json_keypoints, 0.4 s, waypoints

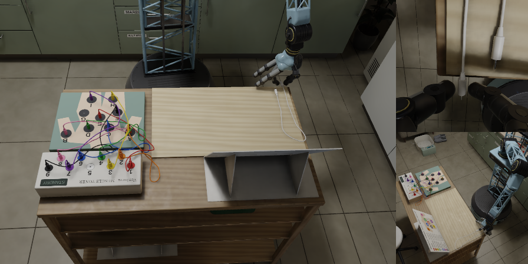R 612 437 810, 1 0 -100, -12 -99 0, 17, tips 0 -22 175, 30 125 157, 0 19 178, -30 125 157. Base. Camera 1691 -246 1970, -58 16 -80, 19 98 6
{"arm": {"points": [611.2, 437.5, 930.0, 614.2, 455.7, 810.0, 609.6, 418.9, 810.1], "thumb": [0.0, -21.8, 175.4], "index": [30.3, 124.7, 156.9], "middle": [0.0, 18.7, 177.9], "ring": [-30.3, 124.8, 156.6]}, "base": [0.0, 0.0, 0.000]}

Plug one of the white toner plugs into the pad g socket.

{"arm": {"points": [611.3, 437.4, 930.0, 613.5, 449.5, 810.0, 610.5, 425.0, 810.0], "thumb": [0.0, -15.8, 175.4], "index": [30.3, 125.1, 157.1], "middle": [0.0, 10.9, 177.9], "ring": [-30.3, 124.8, 156.7]}}
